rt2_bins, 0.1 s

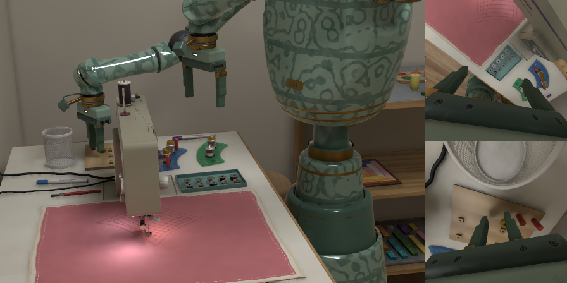R 484 -455 39, -1 0 -100, 2 -100 0, 32. L 409 -43 252, 0 0 -100, 0 -100 0, 110. Base. Camera 1397 1222 696, -59 -74 -33, -78 63 -2

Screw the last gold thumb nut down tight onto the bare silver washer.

0 126 127 128 128 128 123 180 128 128 128 128 128 128 0 128 128 128
